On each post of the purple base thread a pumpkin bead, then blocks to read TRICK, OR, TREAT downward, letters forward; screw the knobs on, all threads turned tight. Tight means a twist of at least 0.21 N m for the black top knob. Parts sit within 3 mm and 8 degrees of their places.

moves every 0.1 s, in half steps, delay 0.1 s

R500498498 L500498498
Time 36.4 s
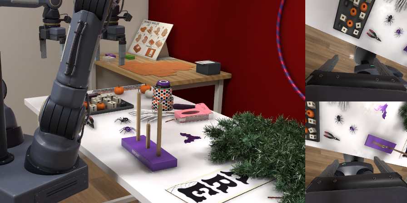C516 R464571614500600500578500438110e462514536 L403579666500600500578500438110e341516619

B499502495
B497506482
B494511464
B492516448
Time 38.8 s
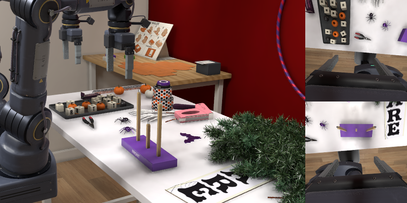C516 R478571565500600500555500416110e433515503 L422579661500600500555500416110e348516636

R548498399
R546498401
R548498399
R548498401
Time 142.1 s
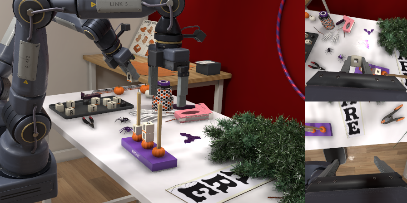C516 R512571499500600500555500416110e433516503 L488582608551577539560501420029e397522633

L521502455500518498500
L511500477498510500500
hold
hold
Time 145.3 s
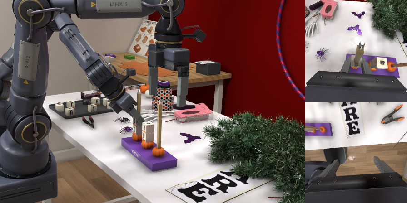C516 R512571499500600500555500416110e433516503 L493618598556577530547500412029e414532629

hold
hold
hold
L490496497e500502504
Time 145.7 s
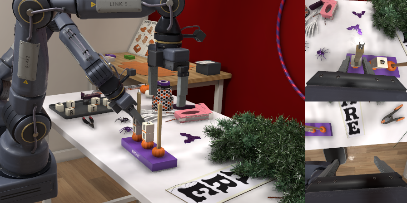C516 R512571499500600500555500416110e433516503 L493618598556577530547501412038e414532629

L473494488
L449490481500498498500
L425486481500494498500
L414486509500484500500
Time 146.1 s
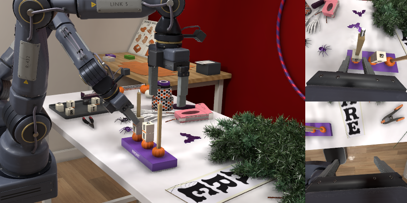C516 R512571499500600500555500416110e433516503 L486617595556577531548500412038e412531629

L423492557500472500500
L440498598500464500500
L455502615500462500500e464490538
L467504618500460502500
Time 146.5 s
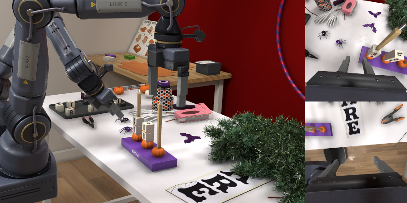C516 R512571499500600500555500416110e434516503 L471616611548577543567500426038e401524633

L477506620500460500500
L483508621500460500500
L487508619500462500500
L489508617500462500500
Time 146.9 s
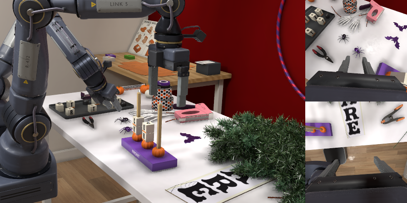C516 R512571499500600500555500416110e434516503 L468617632536577553583500444038e398524638

L489506619502460500500
L487506619502462500500
L487508615500462500500
L487508615500462500500e506520534
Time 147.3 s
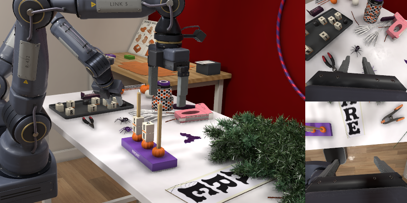C516 R512571499500600500555500416110e433516503 L466619656520577561595500468038e397526643

L487508615502462500500e510524535
L487508615502462500500
L489508613500462500500
L487506615500462500500
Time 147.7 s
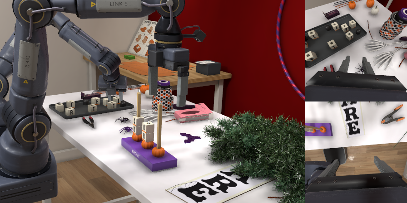C516 R512571499500600500555500416110e433516503 L464621680502577564600501496038e398530650

L487508615502462498500
L487508615502464498500
L489508611500464500500
L489506611500464500500
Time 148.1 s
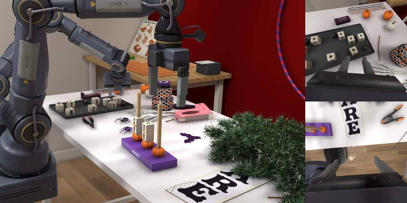C516 R512571499500600500555500416110e433516503 L462623703486577562598500522038e402537656

L489508613502462500500e534568538
L488506607502464500500e534574536
L490506597502468500500e536578532
L493504575502474498500
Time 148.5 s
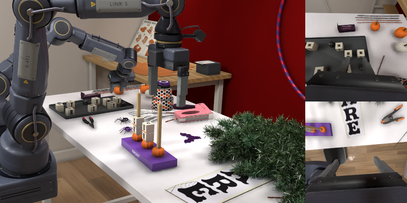C516 R512571499500600500555500416110e433516503 L460625726469577556588501547038e409550663

L495504550502482498500
L496500530502490500500
hold
hold
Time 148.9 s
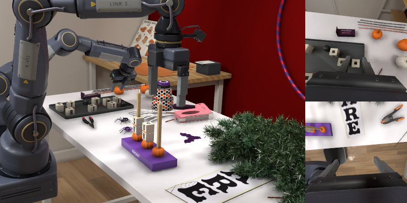C516 R512571499500600500555500416110e433516503 L459626735463577553582500557038e414561667

hold
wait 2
L500498498
hold
L500498498
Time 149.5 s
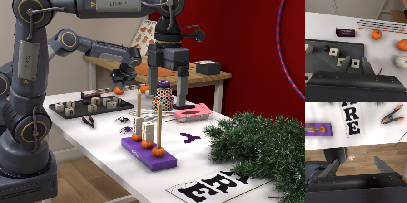C516 R512571499500600500555500416110e433516503 L459625735463576553582500557038e414562667

hold
hold
L498512500
L498526500
L498542500
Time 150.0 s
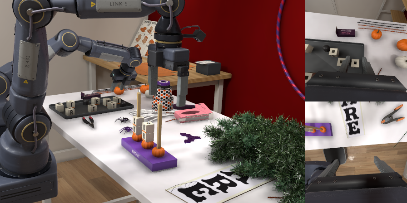C516 R512571499500600500555500416110e433516503 L460626735464576553582500557038e414562667

L498546498
L498544498
L496534500
L496526500
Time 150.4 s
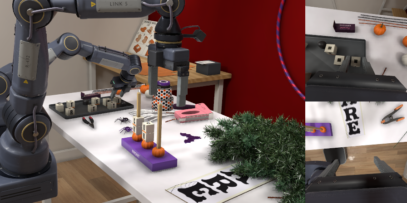C516 R512571499500600500555500416110e433516503 L460636735463576553582500557038e416567668

L496518500
hold
hold
hold
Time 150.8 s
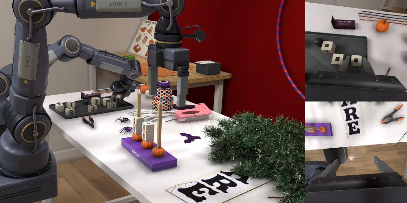C516 R512571499500600500555500416110e433516503 L459639735463576553582500557038e416568668

L500498500500500500495
hold
L498500498500500500495
hold
L498498500500500498495
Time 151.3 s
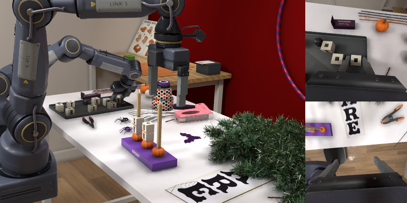C516 R512571499500600500555500416110e433516503 L460639735463576553582500557033e416568668

L498498500500500498495
hold
L498498498500500500495
hold
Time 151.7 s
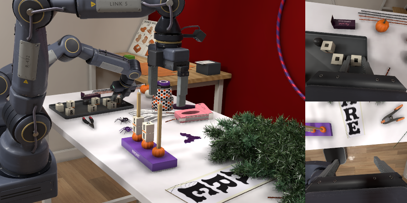C516 R512571499500600500555500416110e433516503 L459639735464577553582500557033e416567668

L498500500500500500495
L498500500
hold
hold
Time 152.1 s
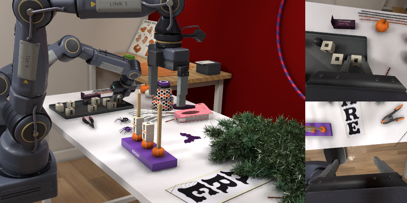C516 R512571499500600500555500416110e433516503 L460639735464577553582500557029e416568668

L498498498500500500504
L498496498
L498478500
L498456500
L498430494500502500500
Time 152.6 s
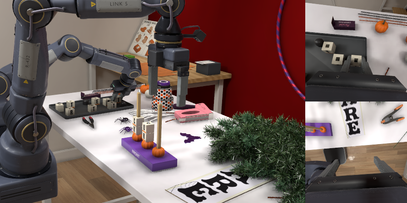C516 R512571499500600500555500416110e433516503 L460637735464577553582500557029e416567668

L501416482500506500500
L507424453500516500500e473434482
L513436423500526500500
L518448401500534500500
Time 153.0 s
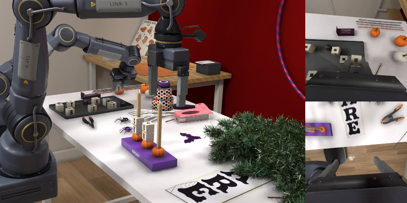C516 R512571499500600500555500416110e433516503 L461622729468576556587500550029e412557665

L520456395498536500500
L520462395498538500500
L520462395498538500500
L522462394500538500500e468452470
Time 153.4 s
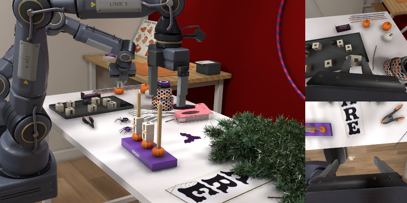C516 R512571499500600500555500416110e433516503 L466612705486577563597500522029e403537655

L521460390500538500500e470458472
L520462395500536500500e472464472
L521462392500538500500e474468470
L521462390498538500500e476472471
